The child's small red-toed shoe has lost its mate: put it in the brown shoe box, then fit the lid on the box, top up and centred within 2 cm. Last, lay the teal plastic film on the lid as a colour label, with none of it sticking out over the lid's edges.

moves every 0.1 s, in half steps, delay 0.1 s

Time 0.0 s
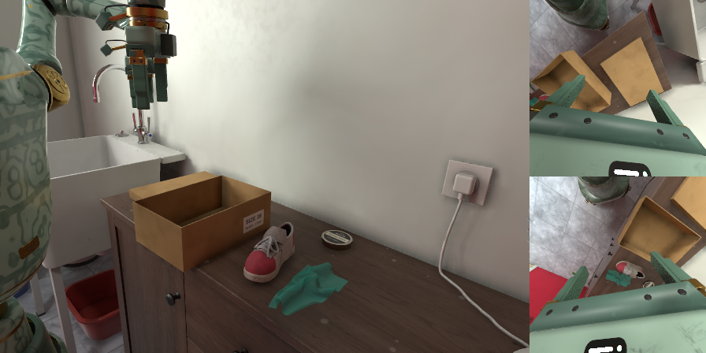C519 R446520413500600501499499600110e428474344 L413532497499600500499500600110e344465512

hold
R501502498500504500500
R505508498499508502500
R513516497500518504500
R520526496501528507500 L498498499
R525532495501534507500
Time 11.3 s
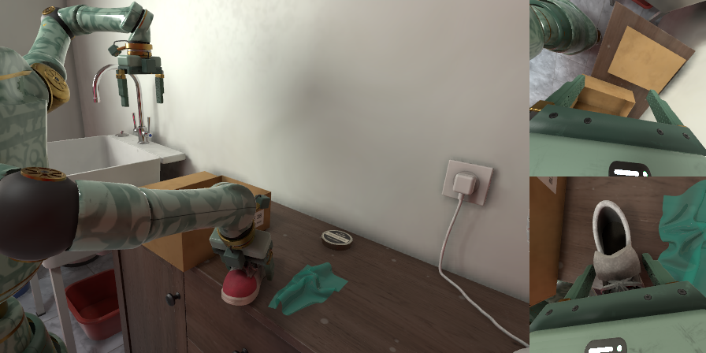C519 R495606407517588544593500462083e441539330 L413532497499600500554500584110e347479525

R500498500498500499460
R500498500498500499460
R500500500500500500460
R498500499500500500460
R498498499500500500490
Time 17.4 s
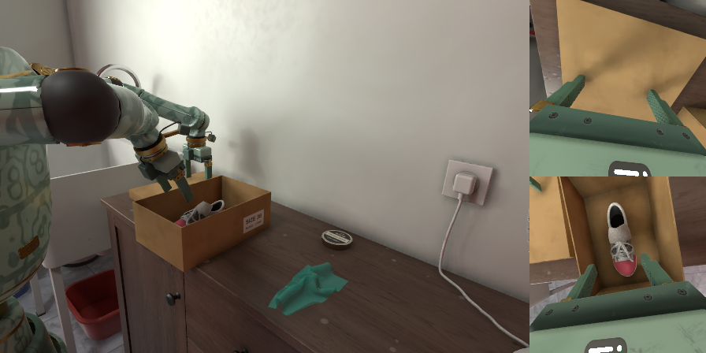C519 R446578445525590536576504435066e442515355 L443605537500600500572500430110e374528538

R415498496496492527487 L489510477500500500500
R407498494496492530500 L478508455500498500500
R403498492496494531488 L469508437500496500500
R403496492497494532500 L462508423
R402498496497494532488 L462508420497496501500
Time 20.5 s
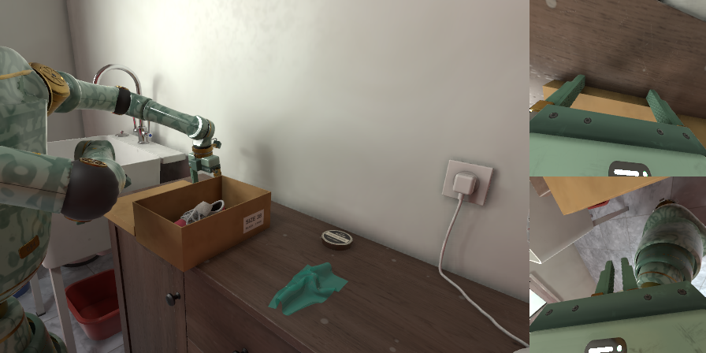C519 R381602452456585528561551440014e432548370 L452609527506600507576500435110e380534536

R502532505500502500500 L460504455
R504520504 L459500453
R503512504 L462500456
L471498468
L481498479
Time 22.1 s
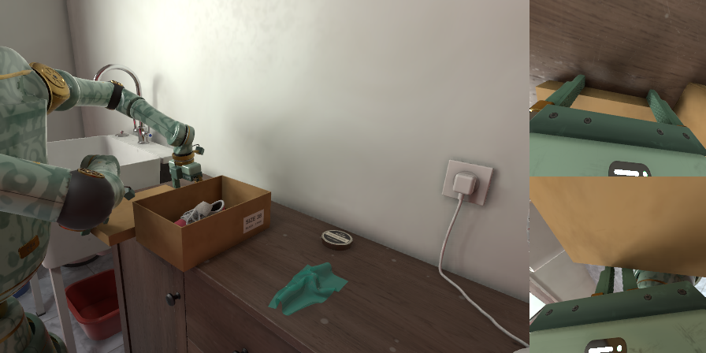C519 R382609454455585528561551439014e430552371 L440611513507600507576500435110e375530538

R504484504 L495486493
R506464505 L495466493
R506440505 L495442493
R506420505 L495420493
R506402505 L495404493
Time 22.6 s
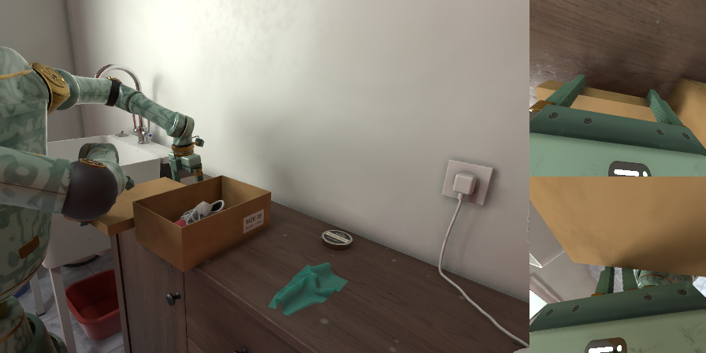C519 R382598454456585528561551439014e433546372 L440599513507599508576500435110e373526539

R506398505 L497400492
R506408505 L497410492
R506430505 L496432491
R504454504 L495456493
R506472505 L495476493
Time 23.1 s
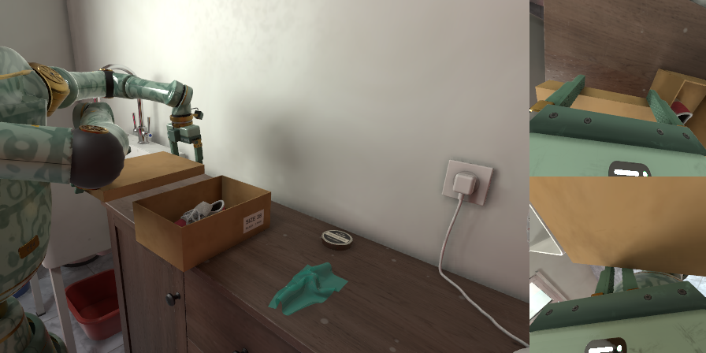C519 R382578453456585527561551439014e435535373 L440579513506599508576500435110e370521539

hold
L497496492
hold
hold
R513498500 L504500487
R528498494 L516500481
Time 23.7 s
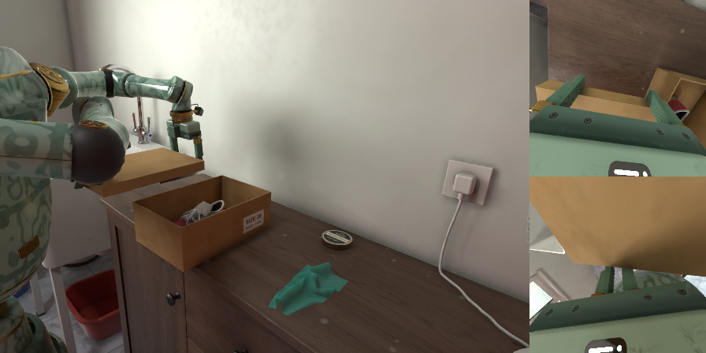C519 R382576453456585527561551440014e436534372 L440578513506599508576501435110e371521539

R548498484 L538500470
R567498473 L558500460
R588498463503502499500 L578502447
R600498456 L590502440497502501500
R606500453 L597500437
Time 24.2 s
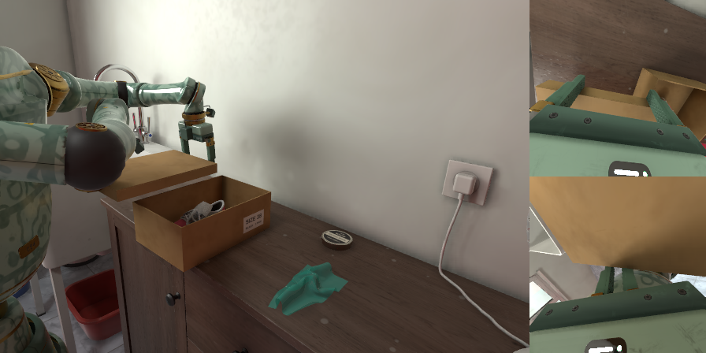C519 R397577446456585528561551439015e441533359 L455578506506599508576501435110e391535533

R608500454 L599500436
R608500454501502498500 L599500436
R606500454 L594500437496502498500
R594500460 L582500443
R579498468 L567500451498502499500
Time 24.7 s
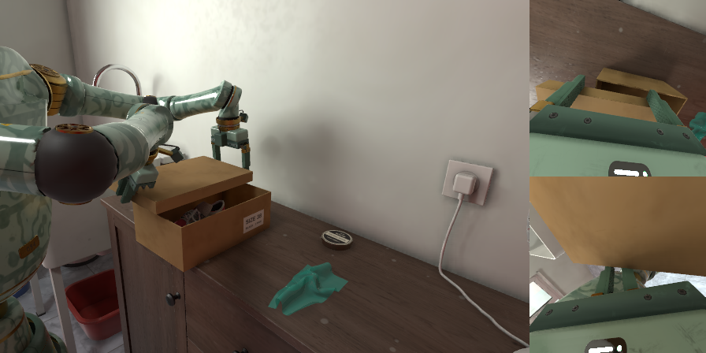C519 R423577432455585528560551439015e443529344 L482578492506600508575501434110e416540516

R557496479 L546500462
R537498489501502498500 L527500473
R521498497 L510498480
hold
L496498489
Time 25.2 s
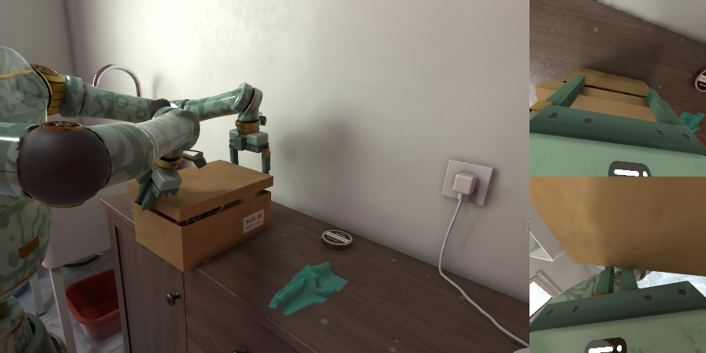C519 R433577427455585528560552439015e443528341 L492579486506599508575501434110e423540509

hold
L496500489
R506502505 L498504490
R508510506 L498512490
R508518506 L498520490
R509522504 L498524490
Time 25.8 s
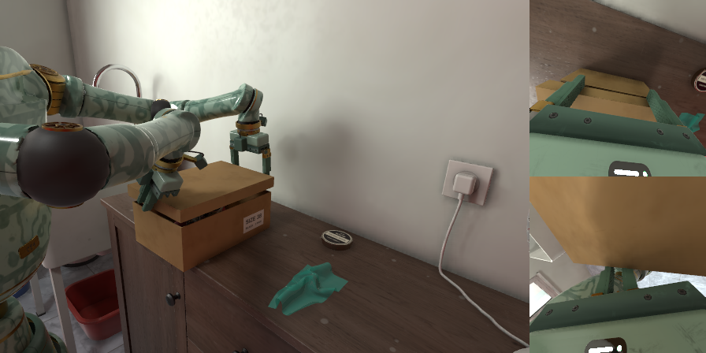C519 R433578427455585528560551439014e443529341 L492580486507599508575500434110e423541508

R507524504 L498526490
R506526505 L496526489
R504526504 L496526491
R506524505 L496526491
R506520505 L496522491
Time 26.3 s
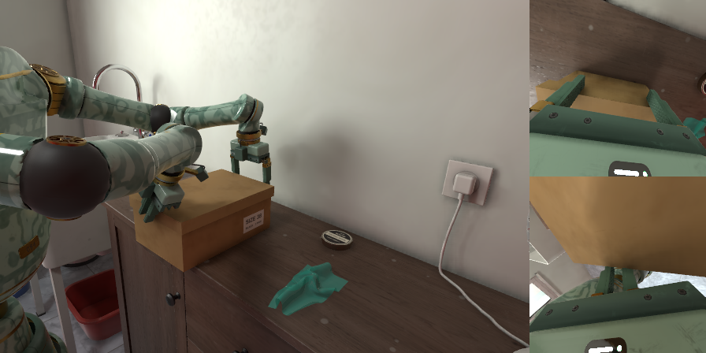C519 R434586427455585528560552439014e443533342 L493587486507599508575500434110e422545508

R504514504 L496518491
hold
hold
R498502495 L502504496
R491500482502500496507 L509498504
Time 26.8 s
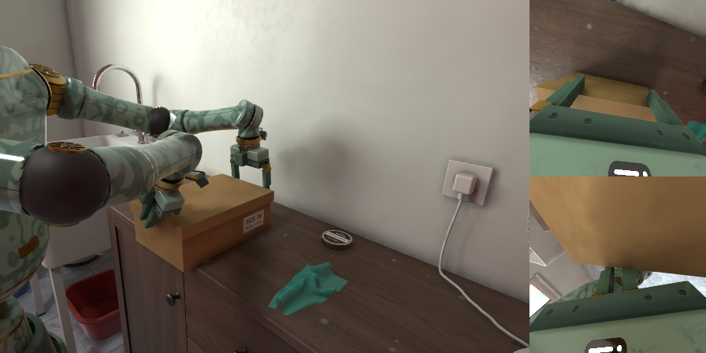C519 R434588427456585529560552439014e443535341 L493590486507599508575500434110e422546507

R503496459503500490500 L513474511
R524488438503498481510 L509444513500502500500
R550484427504498475500 L487426516
R571484426505500471508e491476424 L463420520497500501500
R584488430504500469500e487480431 L435438528496500503500
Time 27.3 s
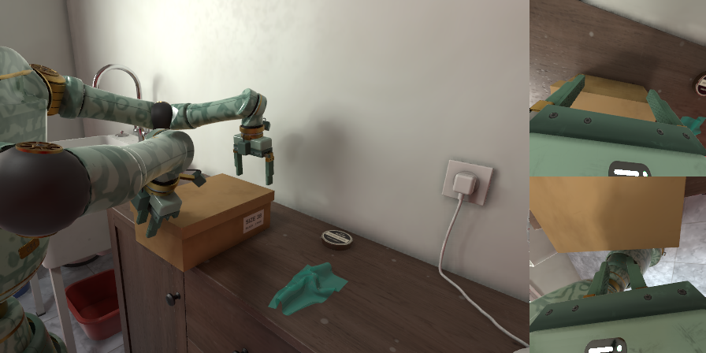C519 R439587415467589531566545440031e442531328 L494580489506600507574500433110e423541508

R590490436504502466503 L412460532496500504500
R596494447504502466500 L402472536496500504500
R602500457504502469500 L400474535496500504500
R609504465504504469500 L400476535495500506500
R611506471504506469500 L400476535
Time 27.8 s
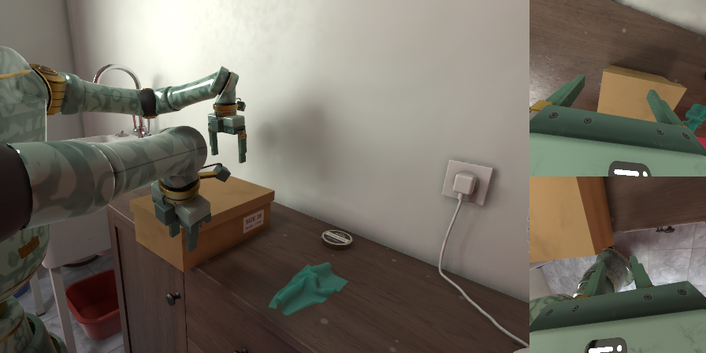C519 R464585399495593535576527441042e439527314 L472569498505600504574499433110e406534526

R609506474504506469500 L400476535496500504500
R610504477504506469500 L400476535495500506500
R610506477506508470500 L411478529
R606508475505508471500 L428482524497500505500
R597516471504506478500 L449488517
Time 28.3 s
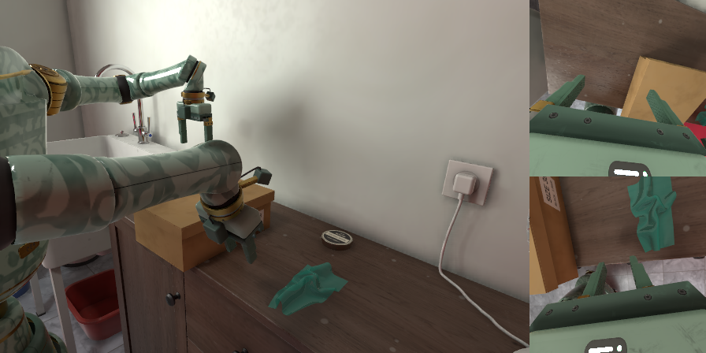C519 R494587392523589539577508437042e439529313 L446563506502600500574499433110e382525537

R582524470504506484500 L468492511
R555526476503504490500 L484496505
R530520484501502494500 L495498502499500502500
R513510493
hold
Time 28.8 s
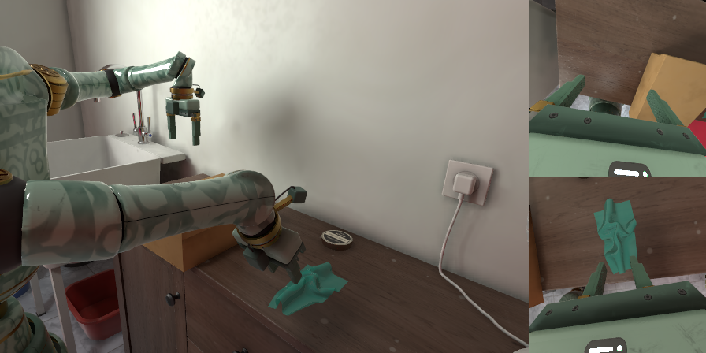C519 R513592385536584540575499434042e439535317 L439561509499600499574500433110e374521539

hold
hold
R504508506
R511518514499500502500
R519534525
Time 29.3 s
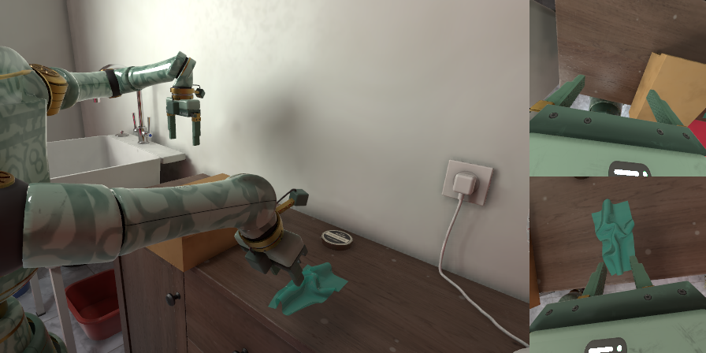C519 R513593385536584540575499434042e439535318 L439561509499600499574500433110e374521539

R524546532
R524552532500500500500
R521548526
R515538519
R512526513
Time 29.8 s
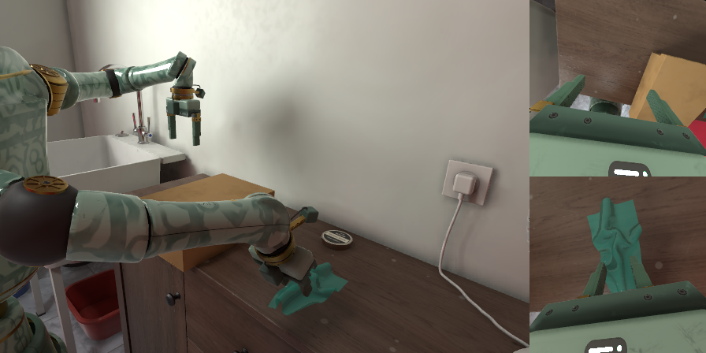C519 R519605393534585540575500434042e440542333 L439561509499600499574500433110e375521539

R505514507
R502504501
hold
hold
hold
R500500500
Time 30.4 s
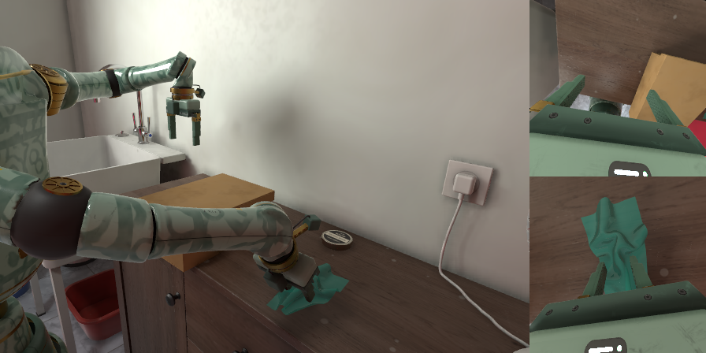C519 R521609394535585540575500434042e440544339 L439561509499600499574500433110e375521539

R500504500
R500508500
R498508499
R498498499
hold
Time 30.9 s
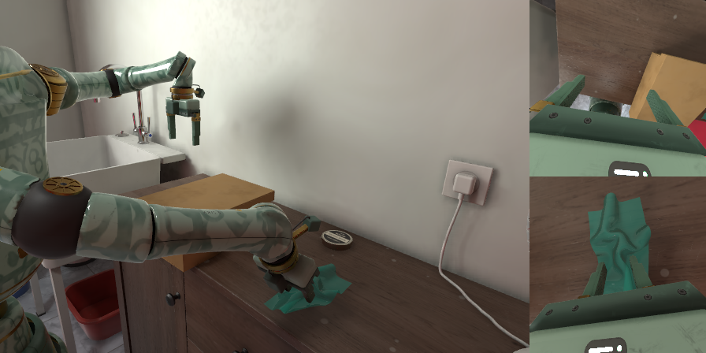C519 R521609395535585540575500434042e440545340 L439561509499600499574500433110e374521539

hold
hold
hold
R500500500
hold
hold
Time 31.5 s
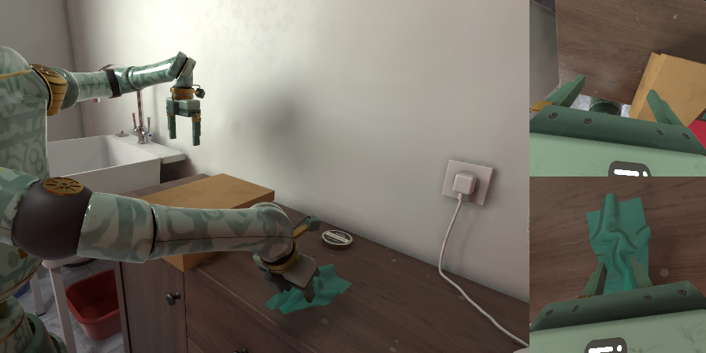C519 R521609395535585540575500434042e440544340 L439561509499600499574500433110e375521539

R498498499500500500493
hold
hold
R500498500500500500493
hold
R500498500500500500493
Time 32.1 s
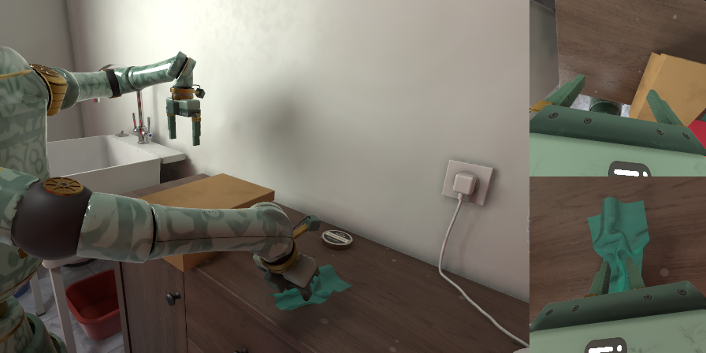C519 R521609395535585540575500434028e440544340 L439561509499600499574500433110e375521539

hold
R498500499500500500493
hold
R498500499500500500495
R500498500
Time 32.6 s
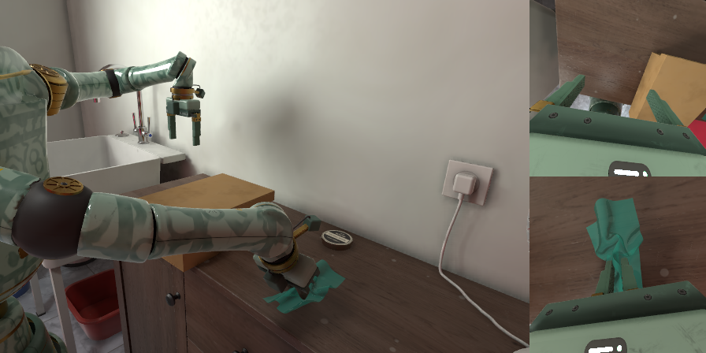C519 R521609394535585540575500434014e440544340 L439561509499600499574500433110e375521539

R500498500500500500497
hold
R498500499500500500497
hold
hold
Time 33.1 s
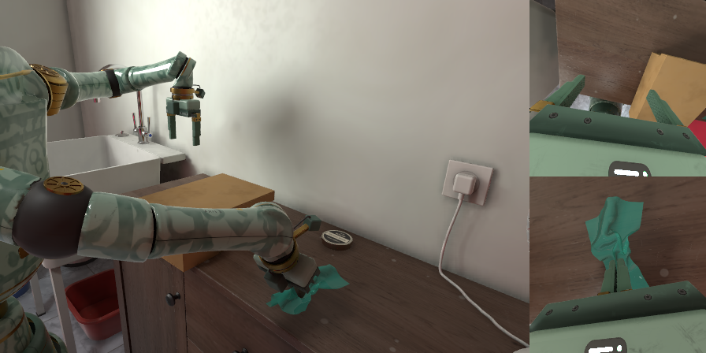C519 R521609394535585540575500434002e440544340 L439561509499600499574500433110e375521539

R500494500500500500504
R498482499
R496462498
R496438500
R494420499
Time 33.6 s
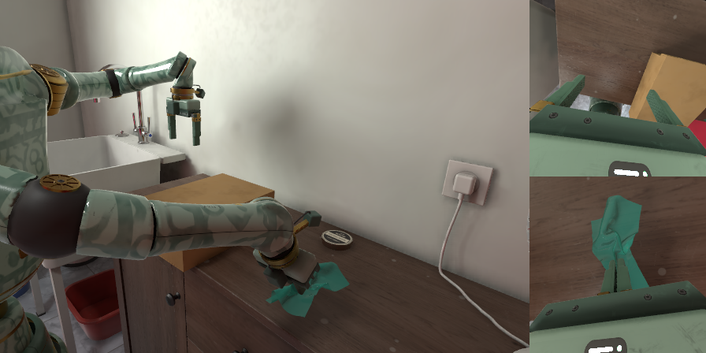C519 R521605394535585540575500434002e441542337 L439561509499600499574500433110e375521539

R494408499
R495404497
R493404496
R492408498
R494412499
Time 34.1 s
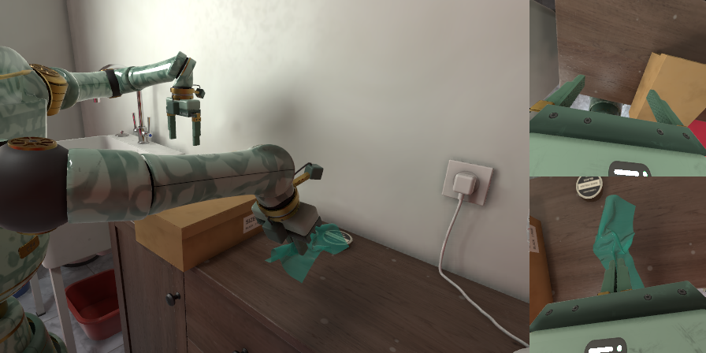C519 R519579394535585540575500434002e443526328 L439561509499600499574500433110e375521539

R496426498
R496448498
R498470499
R498488499
hold
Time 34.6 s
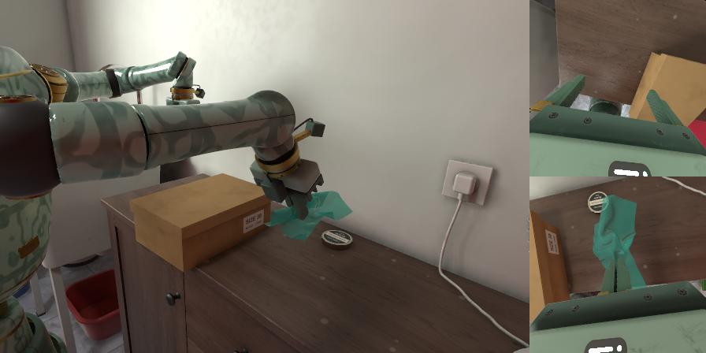C519 R518565393535585540575500434002e443520327 L439561509499600499574500433110e375521539

R500500500500502500500
hold
hold
hold
hold
R489498508
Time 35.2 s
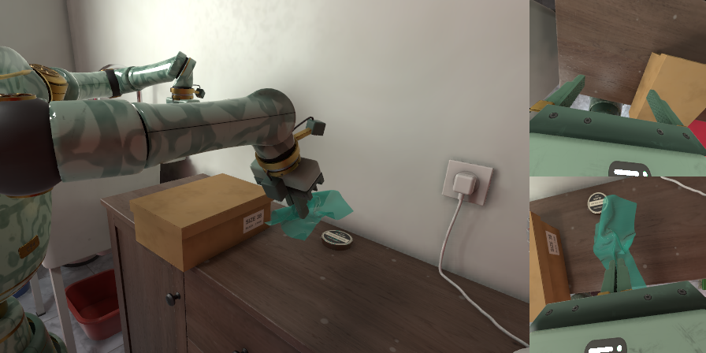C519 R518565393535585540575500434002e443520327 L439561509499600499574500433110e375521539

R479498519
R465498534
R450500551
R436500564
R428498573
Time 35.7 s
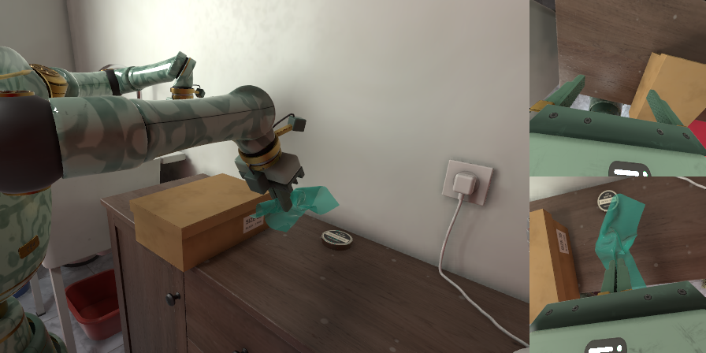C519 R510565402535585539575500434002e443519326 L439561509499600499574500433110e375521539

R424498576
R424498576502498501500
R424498576
R424498576
R424500576
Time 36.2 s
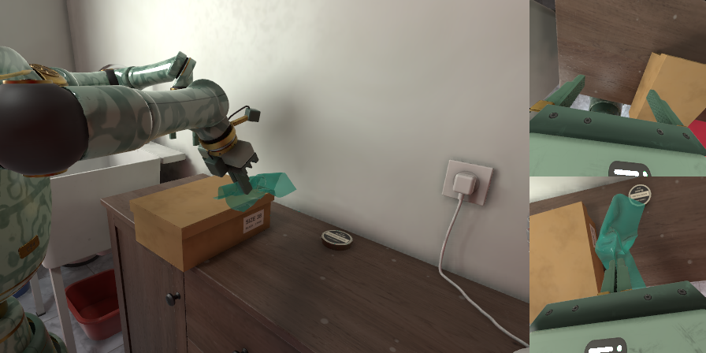C519 R489564423535585540575500434002e443517333 L439561509499600499574500433110e375521539

R424500576501500498500
R425498574
R425498574
R425502574
R430510568
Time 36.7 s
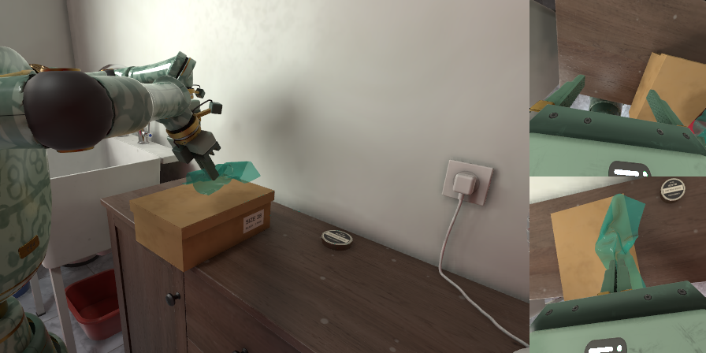C519 R469565443535585540575500434002e443515348 L439561509499600499574500433110e375521539

R448528550
R469544531
R484550514
R494548504
R498538499
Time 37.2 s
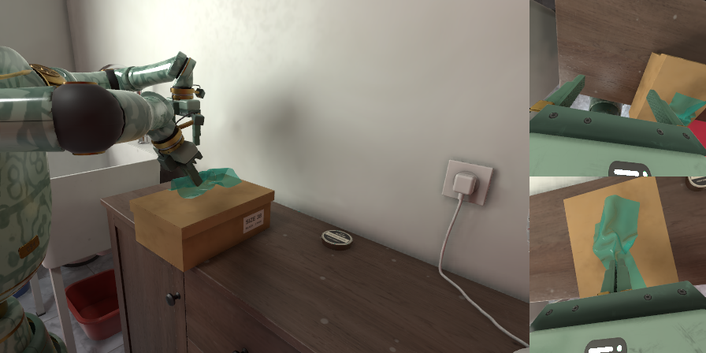C519 R459576453535585540575500434002e441520360 L439561509499600499574500433110e375521539

R498528499
R498514499
hold
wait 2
R500498500500500500522
hold
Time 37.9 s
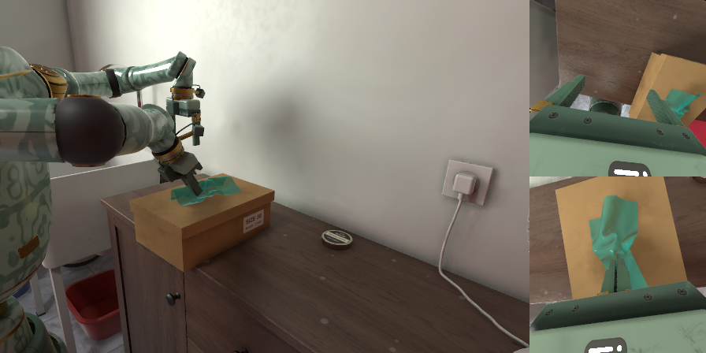C519 R459580453535585540575500434002e441523360 L439561509499600499574500433110e374521539

hold
hold
hold
R497490496
R496476494
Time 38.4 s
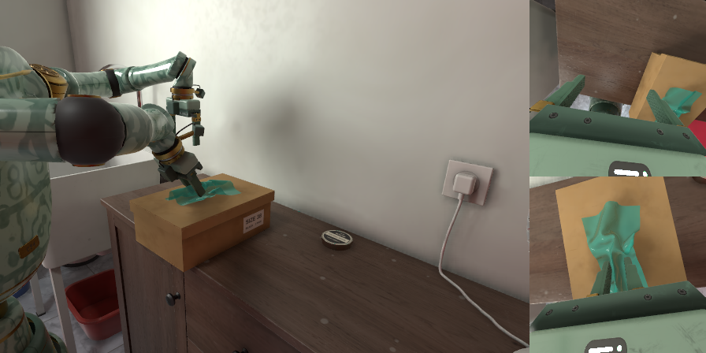C519 R459580453535585540575500434024e441523360 L439561509499600499574500433110e375521539

R493460492
R488444487500500500508
R488428479
R488416470500500500534
R498422450
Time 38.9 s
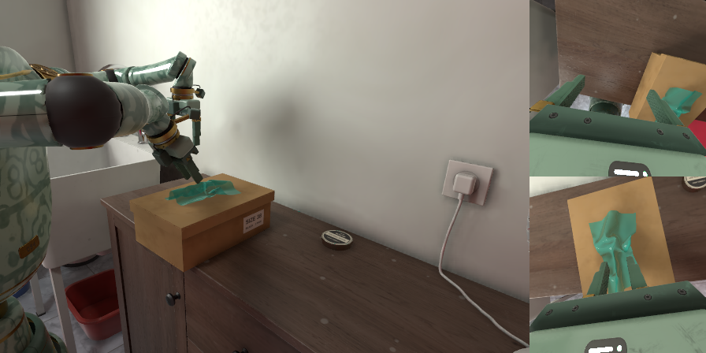C519 R457567450535584540575500434032e442515356 L439561509499600499574500433110e375521539

R512438428499500502537
R521452414
R524460411500500500515
R521468428
R514480449
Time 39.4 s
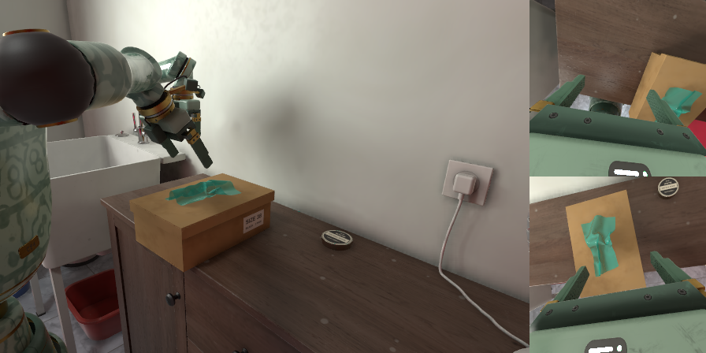C519 R461550429535584541575500434110e442505334 L439561509499600499574500433110e374521539

R507488472
hold
hold
hold
R501500498
hold
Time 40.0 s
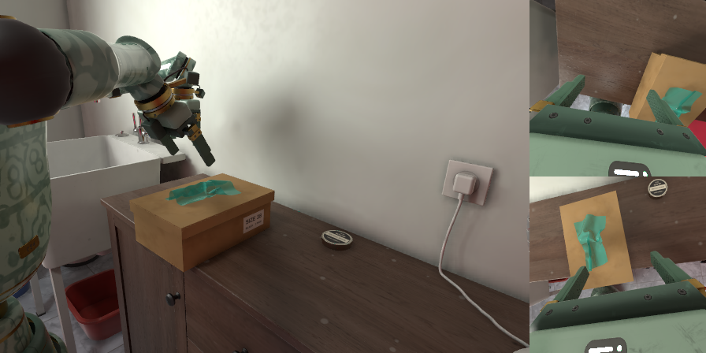C519 R462548425535584540575500434110e441504330 L439561509499600499574500433110e374521539

hold
hold
hold
hold
hold
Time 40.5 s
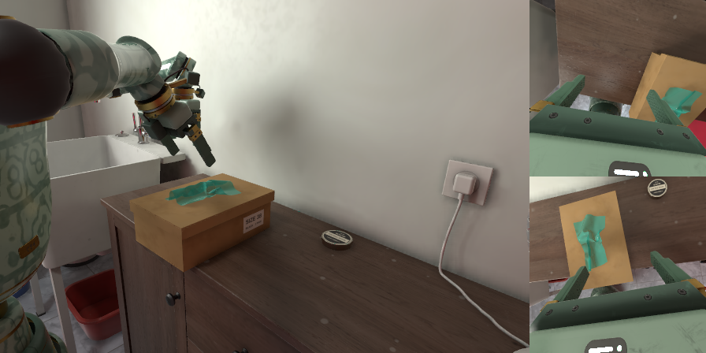C519 R462548424535584540575500434110e441504330 L439561509499600499574500433110e375521539

hold
hold
hold
hold
hold
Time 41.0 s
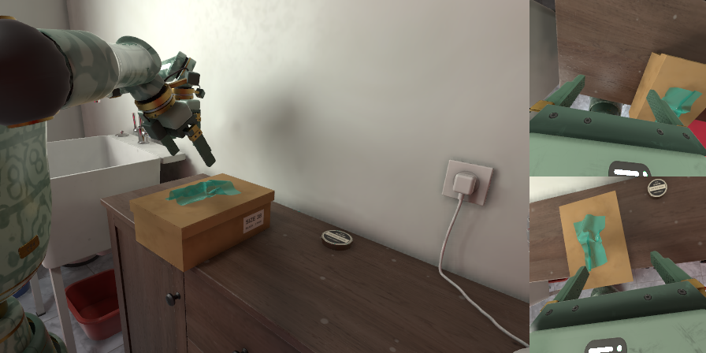C519 R462548424535584540575500434110e441504330 L439561509499600499574500433110e375521539

done
